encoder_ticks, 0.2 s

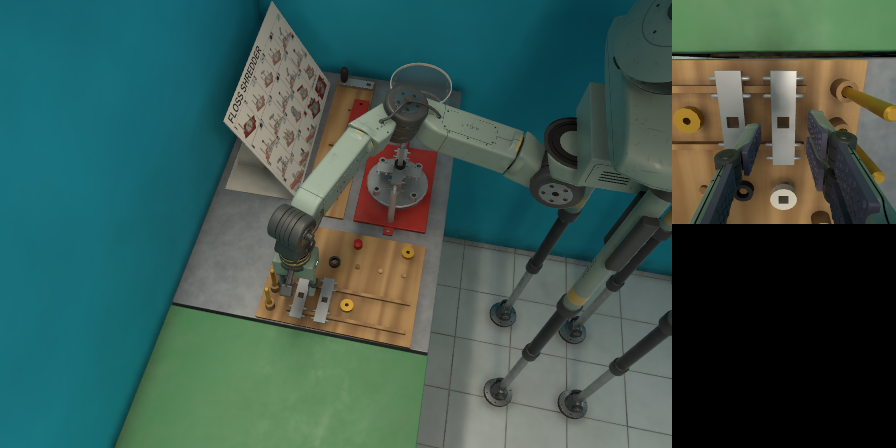R joints 10 102 -92 80 -78 91 -19, 733 299 867, 0 0 -100, 100 -1 0, 42. Torso joints 609. Base. Camera 534 832 2009, 11 -52 -84, -98 -21 0
2163,3213,1004,2964,1166,3079,1827,42,609,0,0,2048

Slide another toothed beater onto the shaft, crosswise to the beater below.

2166,3209,1002,2968,1162,3073,1829,42,608,0,0,2048
